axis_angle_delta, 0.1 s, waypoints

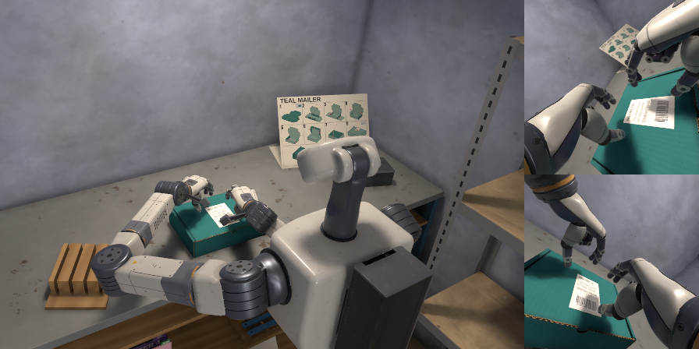R 571 -48 968, 56 -11 -82, 80 -16 57, 56, tips 15 12 126, 25 84 127, 6 83 127, -10 41 62, -21 39 57. L 652 22 965, 25 -35 -90, -51 75 -43, 54, tips 15 -13 126, 25 -83 127, 6 -81 126, -10 -41 64, -21 -39 57. Base. Camera -527 625 1923, 69 -49 -54, -53 -84 8

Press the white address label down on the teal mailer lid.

right position: 1.0 -7.7 6.0; rotation: -0.68 0.73 0.09 0.4; gripper: 7.3; thumb: 0.0 -0.9 -0.1; index: -0.2 0.7 -0.1; middle: 0.0 0.8 -0.1; ring: 0.0 0.0 0.3; little: 0.0 -0.1 0.3
left position: -5.1 6.8 5.0; rotation: -0.33 -0.11 0.94 3.2; gripper: 7.2; thumb: 0.0 0.9 -0.1; index: -0.2 -0.8 -0.2; middle: 0.0 -1.0 -0.1; ring: 0.0 0.0 0.1; little: 0.0 0.0 0.2
base: 0.0 0.0 0.0
